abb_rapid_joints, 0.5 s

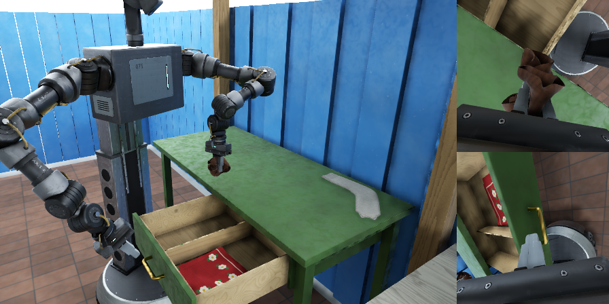R joints 66 68 -121 99 -12 8 -44, 403 -380 775, 23 53 -82, -31 -75 -58, 0. L joints 82 21 -116 129 -68 -27 102, 339 146 856, 3 -7 -100, -100 4 -3, 14. Torso joints 795. Base. Camera 1132 -908 1448, -53 76 -36, 82 57 0
T_ROB_R: MoveAbsJ [65.6,68.1,-120.8,98.8,-11.6,8.3,-43.7], vmax, fine, tool0;
T_ROB_R: g_MoveTo 0.0;
T_ROB_L: MoveAbsJ [81.7,20.6,-116.2,129.0,-67.8,-26.5,102.5], vmax, fine, tool0;
T_ROB_L: g_MoveTo 13.5;
Set_torso [795.3];
Set_base [0.0,0.0,0.0];

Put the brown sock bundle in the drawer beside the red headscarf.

T_ROB_R: MoveAbsJ [55.9,67.5,-120.0,98.4,3.9,6.3,-45.9], vmax, fine, tool0;
T_ROB_R: g_MoveTo 0.2;
T_ROB_L: MoveAbsJ [80.1,0.9,-113.8,118.0,-69.0,-28.4,99.3], vmax, fine, tool0;
T_ROB_L: g_MoveTo 7.2;
Set_base [-0.2,0.0,0.0];
